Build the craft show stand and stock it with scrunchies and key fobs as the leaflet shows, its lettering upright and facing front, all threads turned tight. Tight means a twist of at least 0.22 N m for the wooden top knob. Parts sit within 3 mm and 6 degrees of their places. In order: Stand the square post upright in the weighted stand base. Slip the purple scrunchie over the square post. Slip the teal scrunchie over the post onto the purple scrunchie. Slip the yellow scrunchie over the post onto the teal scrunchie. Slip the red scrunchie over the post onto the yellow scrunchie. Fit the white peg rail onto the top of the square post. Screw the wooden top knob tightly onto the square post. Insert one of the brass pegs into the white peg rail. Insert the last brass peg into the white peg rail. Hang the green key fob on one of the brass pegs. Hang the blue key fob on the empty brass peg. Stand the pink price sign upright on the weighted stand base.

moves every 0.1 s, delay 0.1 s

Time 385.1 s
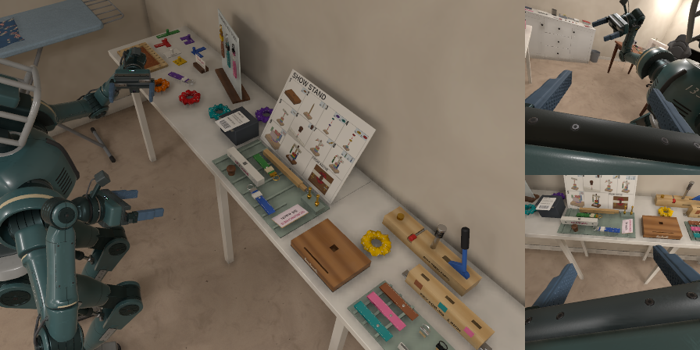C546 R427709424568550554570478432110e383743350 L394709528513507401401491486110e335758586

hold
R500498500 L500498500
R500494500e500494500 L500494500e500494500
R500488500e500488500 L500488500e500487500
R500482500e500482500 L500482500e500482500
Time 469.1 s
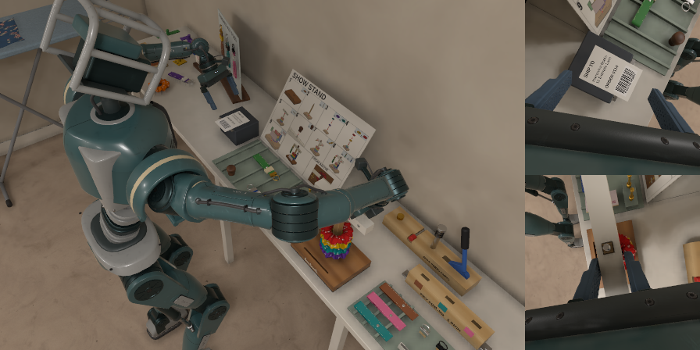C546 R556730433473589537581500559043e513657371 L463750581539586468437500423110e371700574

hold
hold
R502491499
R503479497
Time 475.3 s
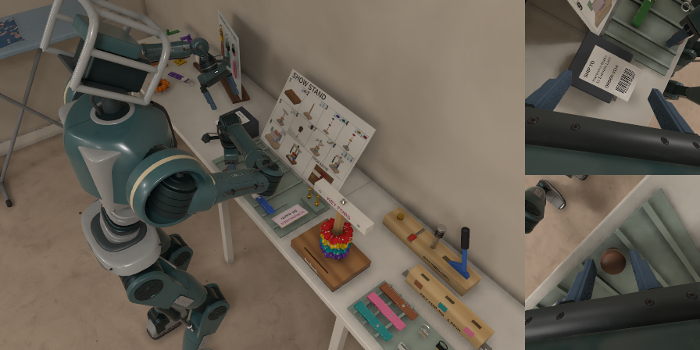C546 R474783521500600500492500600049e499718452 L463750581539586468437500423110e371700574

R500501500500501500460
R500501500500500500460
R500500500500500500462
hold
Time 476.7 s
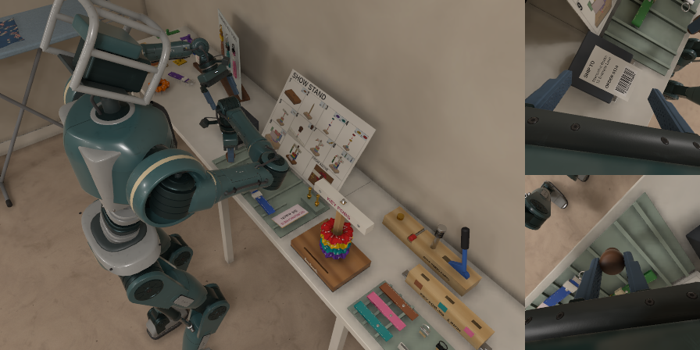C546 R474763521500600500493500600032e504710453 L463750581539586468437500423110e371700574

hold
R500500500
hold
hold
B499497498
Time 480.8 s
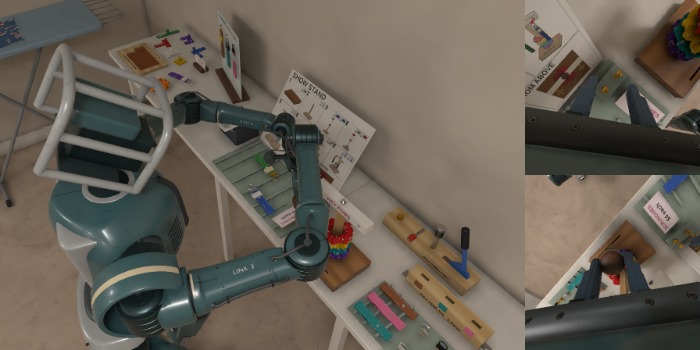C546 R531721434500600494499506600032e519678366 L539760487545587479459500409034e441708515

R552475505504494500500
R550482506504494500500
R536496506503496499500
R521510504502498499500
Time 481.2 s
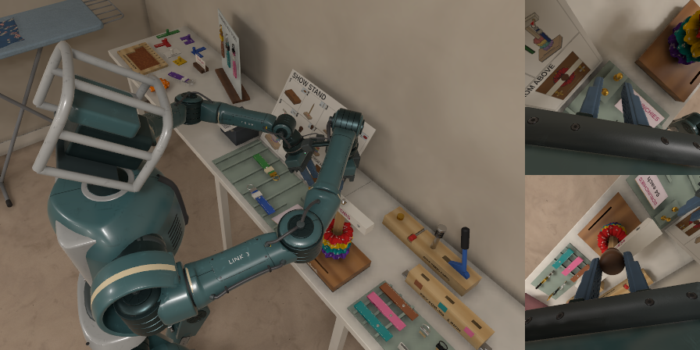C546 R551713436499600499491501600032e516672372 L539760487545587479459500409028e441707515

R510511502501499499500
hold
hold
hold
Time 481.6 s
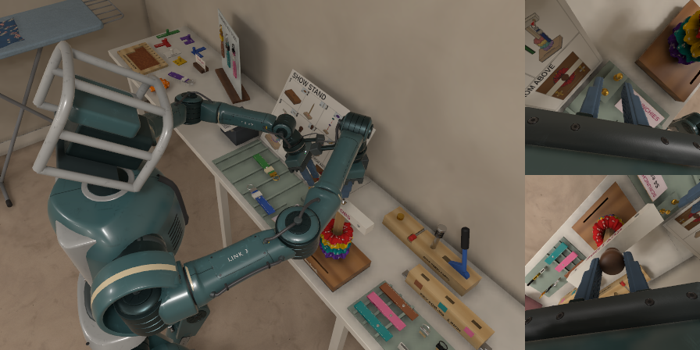C546 R554715436500600500490500599032e515674374 L539759487546587479459500409028e441707515

hold
hold
hold
R500500501 L500500501
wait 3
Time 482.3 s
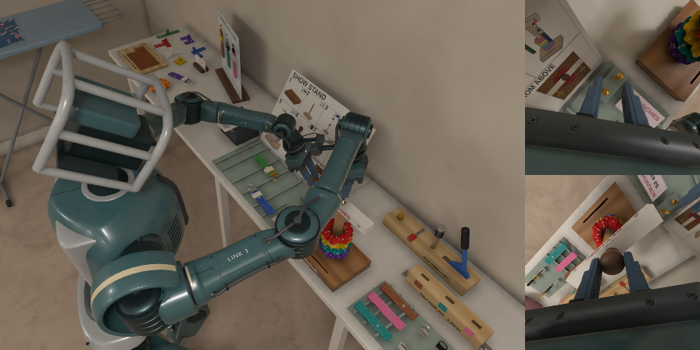C546 R554716436500600500490500599032e515674374 L539759488545587479459500409028e441707515

R501500499
R502501497
R503502496
R504502496
R504501496
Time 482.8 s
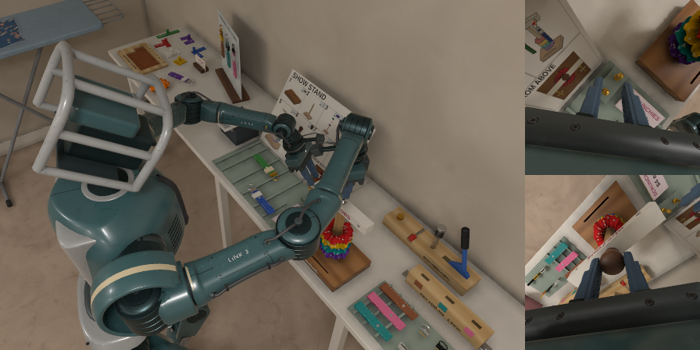C546 R555716435500600500490500600032e516674373 L539759488545587479459500409028e441707515

R503502496
R501504498
R500505500
R500505500
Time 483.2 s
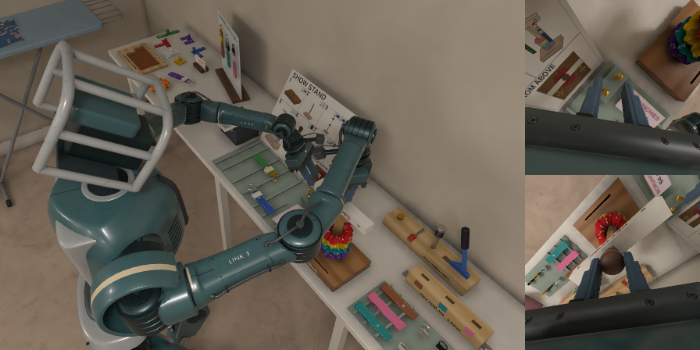C546 R556717434500600500490500599032e516675372 L539759488545587479459500409028e441707515

R500505500
R500506500
R500505500
hold
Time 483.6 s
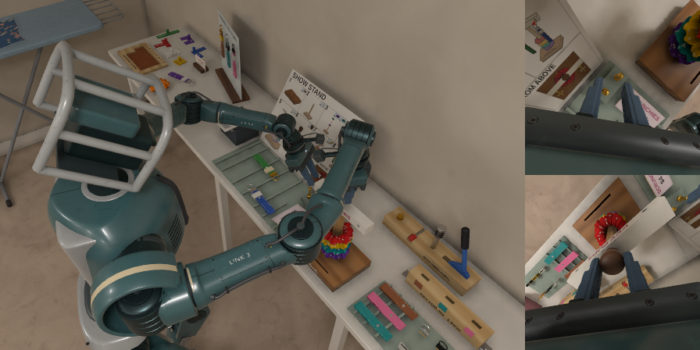C546 R556720434500600500490500599032e516676372 L539759488545587479459500409028e441707515

hold
hold
R500500500500523501500
R500500500499546501500
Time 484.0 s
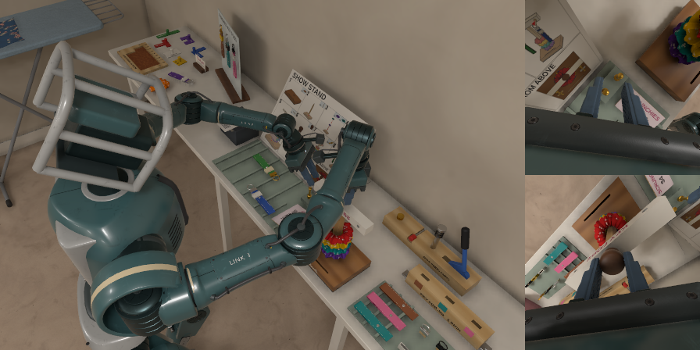C546 R556720434500600500504500600032e516676371 L539759488545587479459500409028e441707515

R500500500499553501500
R500500500498554501500
R500500499498555501500
R499500499498554501500
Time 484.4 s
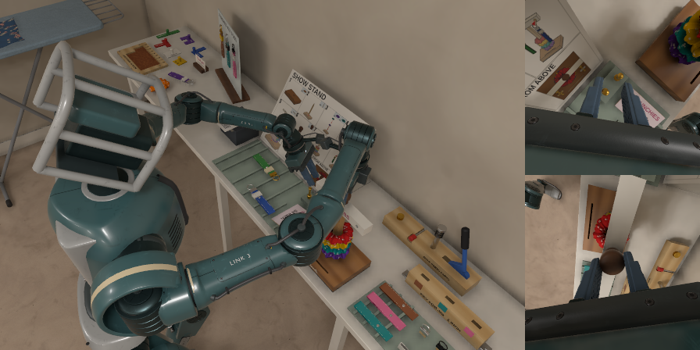C546 R556720434500600501568499573032e516676371 L539759488545587479459500409028e441707515

R499500499498554502500
R499500499498554502500
R498500499498555502500
R498500499498554502500
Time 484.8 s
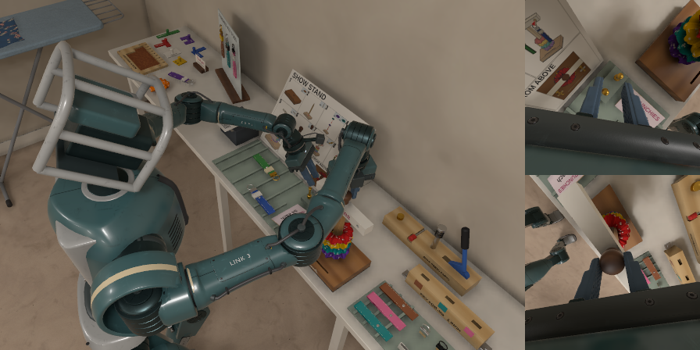C546 R556720434501600500600499498032e517676371 L539759488545587479459500409028e441707515

R499500500499553502500
R499500501499553502500
R499500501500554502500
R499500500500555501500
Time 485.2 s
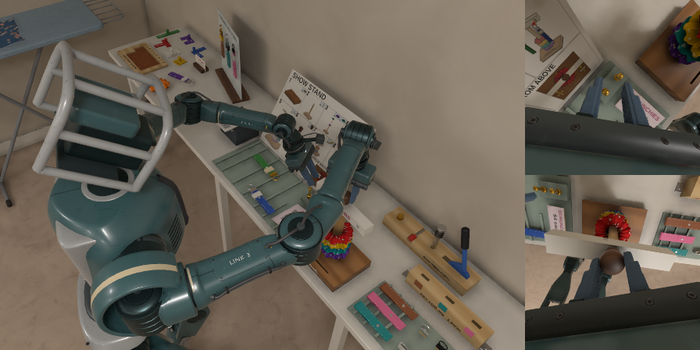C546 R556720434501600499559499419032e516676372 L539759488545587479459500409028e441707515

R500500500500554501500
R500500500500554502500
R500500500499555502500
R500500500499554501500
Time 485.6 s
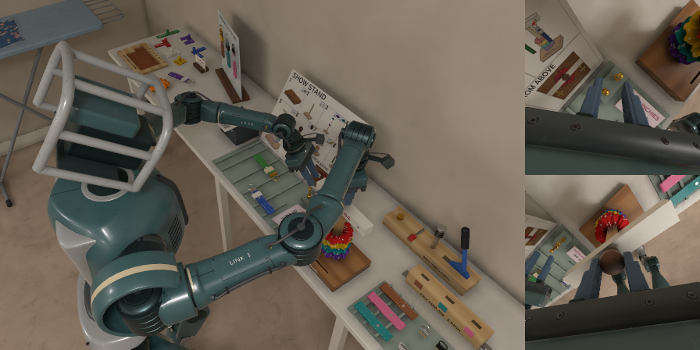C546 R556720434500600500491500400032e516676372 L539759488545587479459500409028e441707515

R500500500499554501500
R500500500498554501500
R500500500498554501500e499503502
R499500499498554501500
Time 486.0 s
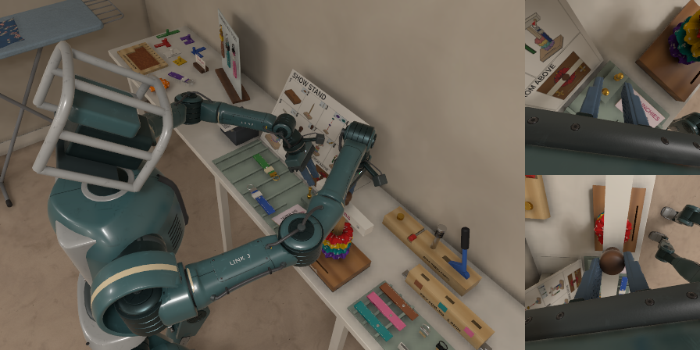C546 R556720434500600501421501439032e516677371 L539759488545587479459500409028e441707515

R499500498497555502500
R499500499498550502500
R499500500499531502500
hold
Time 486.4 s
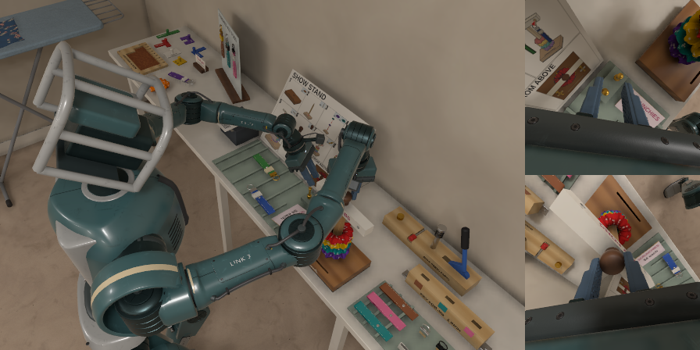C546 R556720434501600500400501509032e516677371 L539759488545587479459500409028e441707515

hold
hold
hold
R498500500
hold
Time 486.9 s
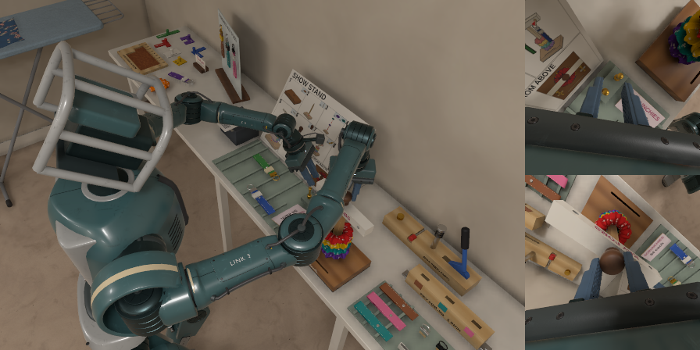C546 R556720434501600500401501513032e516677372 L539759488545587479459500409028e441707515

hold
hold
R498500500500501501511
hold
hold
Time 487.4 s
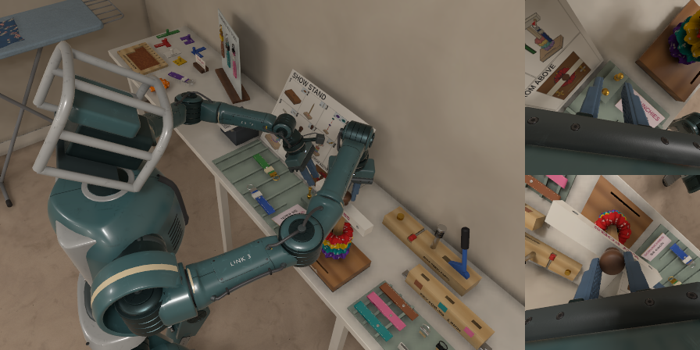C546 R555720434501600500401501514042e517677371 L539759488546587479459500409028e441707515

hold
R500500500501488501500
R500500500501466500500
R501500499501453499500
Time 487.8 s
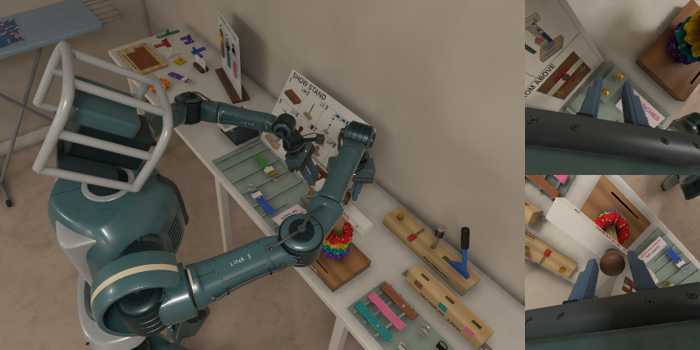C546 R555720434500600500400500490043e517677371 L539759488545587479459500409028e441707515

R500500500501449499500
R500500500501448500500
R500500500501447500500
R500500500501447499500
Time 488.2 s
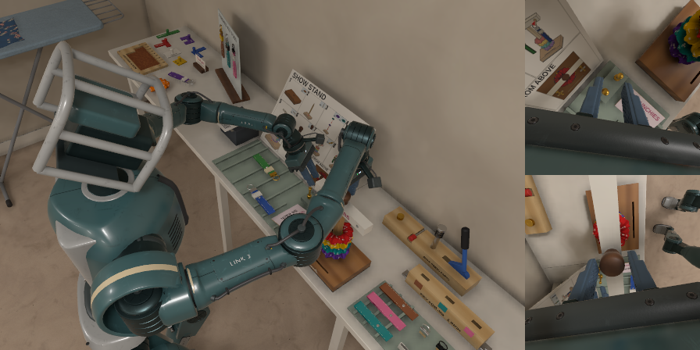C546 R555720434500600500437500422043e516677371 L539759488545587479459500409028e441707515

R500500500502447499500
R500500500502448499500
R500500500501448499500
R500500500501447499500
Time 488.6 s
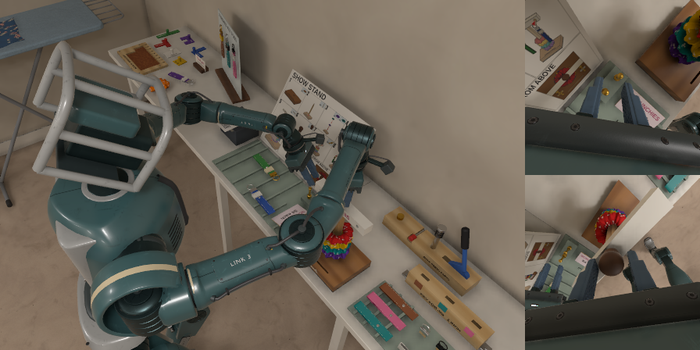C546 R555720434500600500512500401043e517677371 L539759487545587479459500409028e441707515

R500500501501448500500
R500500500501447500500
R500500500501448499500
R501500499501448499500
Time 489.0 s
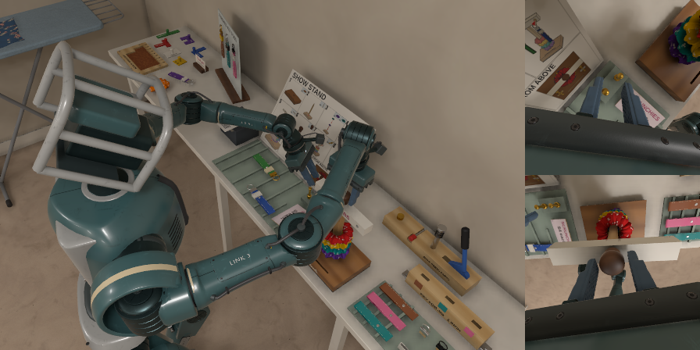C546 R555720434500600500580500440043e516676371 L539759488545587479459500409028e441707515

R501500500501448499500
R500500500502447500500
R499500500502447500500
R500500500501448499500
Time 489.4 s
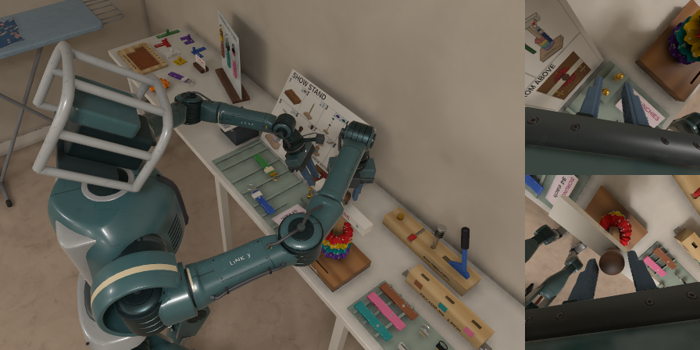C546 R555720434500600500599500515043e517676371 L539759488545587479459500409028e441707515

R500500500501448499500
R500500500501448499500
R500500500501447500500
R500500500501447500500
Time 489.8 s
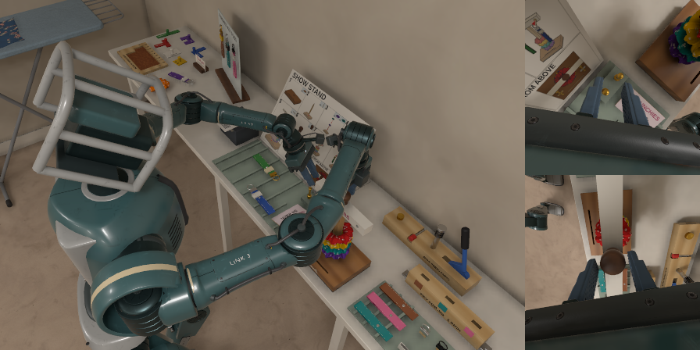C546 R556720434500600500559500581043e516676371 L539759488545587479459500409028e441707515

R500500500501447499500
R500500500501448499500
R500500500501448500500
R500500500501448500500
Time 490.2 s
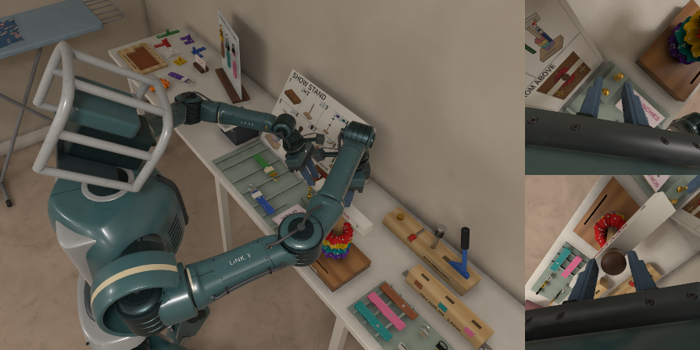C546 R555720434500600500482500598043e516676371 L539759488545587479459500409028e441707515

R500500500502448499500
R500500500501460499500
R500500500500481500500
hold
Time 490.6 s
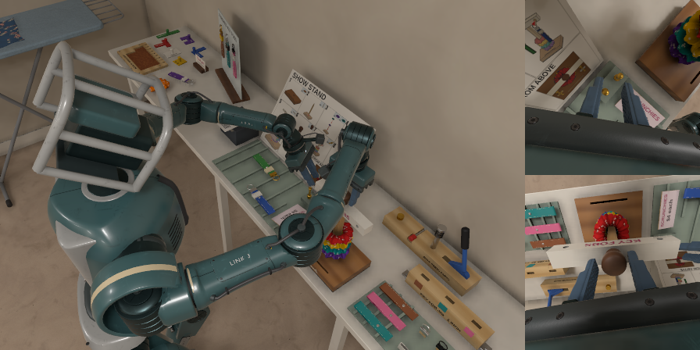C546 R556720434500600500432500573043e516676371 L539759487545587479459500409028e441707515

hold
R500500500500501500460
R500500500500501500460
R500500500500500500460
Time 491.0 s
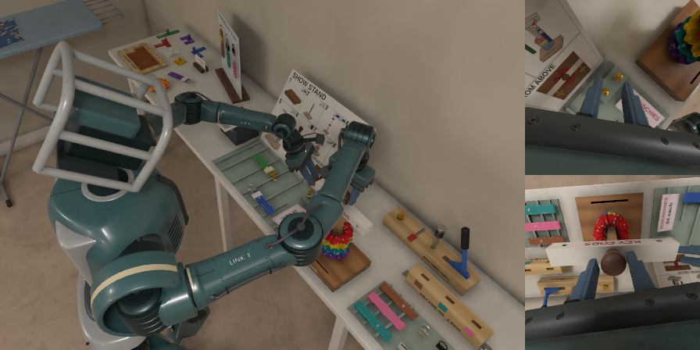C546 R555720434500600500432500573033e516676371 L539759488546587479459500409028e441707515

hold
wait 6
R501500500
hold
hold
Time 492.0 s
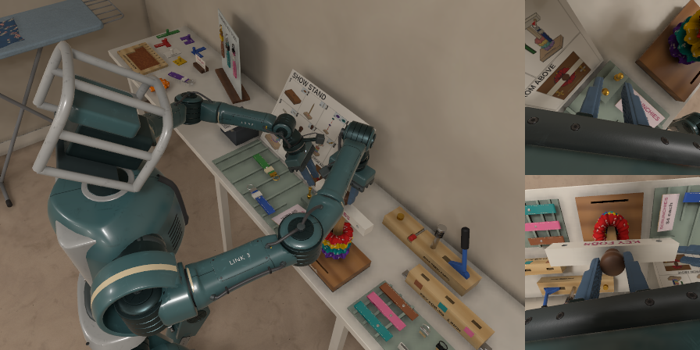C546 R556720434500600500432500573032e516676371 L539759488546587479459500409028e441707515

hold
R500500500500522500500
R500500500499544500500
R500500500499552501500
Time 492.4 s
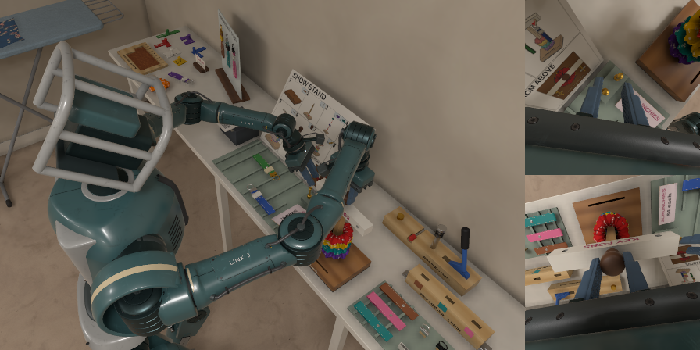C546 R556720434500600500459500591032e516676371 L539759488545587479459500409028e441707515

R500500500498553501500
R500500499498553501500
R500500499498550501500
R500500499498537501500
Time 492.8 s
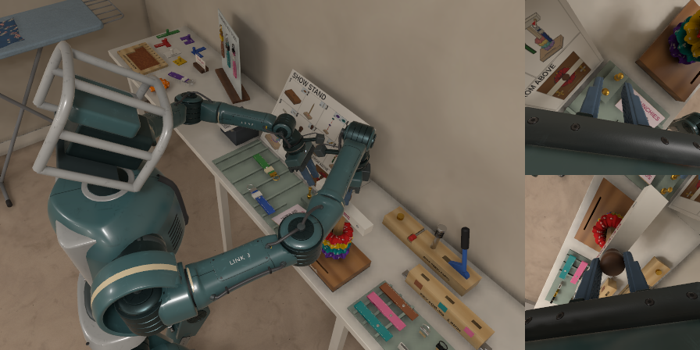C546 R556720434500600501536499593032e517676371 L539759488545587479459500409028e441707515

R499500499498525501500
R499500499498519501500
R499500499498517501500
R499500499498517501500
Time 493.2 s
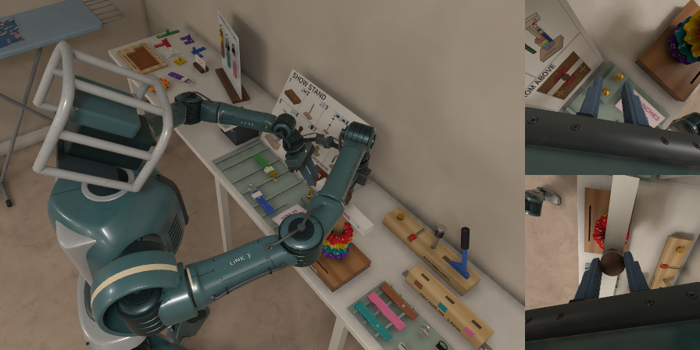C546 R556720434500600501564499577032e517676371 L539759488545587479459500409028e441707515

R499500499498519501500
R499500499498532501500
R499500499498545502500
R499500499499551502500e500504501
